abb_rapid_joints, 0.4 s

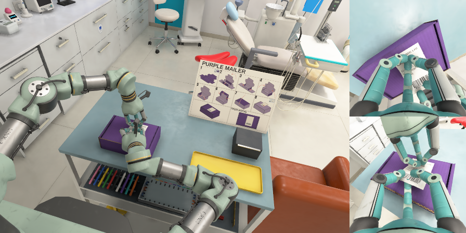R joints 72 30 -78 129 45 -88 -136, 544 13 118, 78 47 -42, 15 -79 -59, 14, tips 0 -15 147, 13 7 147, -13 8 147. L joints 107 7 -116 58 -80 84 -71, 621 13 94, 3 -20 -98, -1 -98 20, 0, tips 0 8 147, 7 -3 147, -7 -3 147. Torso joints 323. Base. Camera -13 -258 809, 71 12 -69, 25 -97 9
T_ROB_R: MoveAbsJ [71.7,29.6,-78.1,129.1,45.3,-87.9,-135.5], vmax, fine, tool0;
T_ROB_R: g_MoveTo 14.4;
T_ROB_R: Set_thumb [0.0,-15.0,146.9];
T_ROB_R: Set_index [13.1,7.3,146.7];
T_ROB_R: Set_middle [-13.5,8.0,146.8];
T_ROB_L: MoveAbsJ [107.3,7.2,-116.0,58.5,-79.7,83.6,-71.5], vmax, fine, tool0;
T_ROB_L: g_MoveTo 0.0;
T_ROB_L: Set_thumb [0.0,7.8,146.6];
T_ROB_L: Set_index [6.6,-3.4,146.7];
T_ROB_L: Set_middle [-6.6,-3.3,146.8];
Set_torso [322.8];
Set_base [0.0,0.0,0.0];

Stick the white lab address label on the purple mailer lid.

T_ROB_R: MoveAbsJ [71.7,29.6,-78.1,129.0,45.3,-87.8,-135.6], vmax, fine, tool0;
T_ROB_R: g_MoveTo 13.9;
T_ROB_R: Set_thumb [0.0,-14.2,146.6];
T_ROB_R: Set_index [12.9,7.7,147.1];
T_ROB_R: Set_middle [-13.3,8.0,146.7];
T_ROB_L: MoveAbsJ [106.3,6.6,-116.3,57.4,-79.8,83.7,-72.5], vmax, fine, tool0;
T_ROB_L: Set_thumb [0.0,3.4,144.4];
T_ROB_L: Set_index [1.4,-1.1,144.4];
T_ROB_L: Set_middle [-2.5,-0.2,144.2];
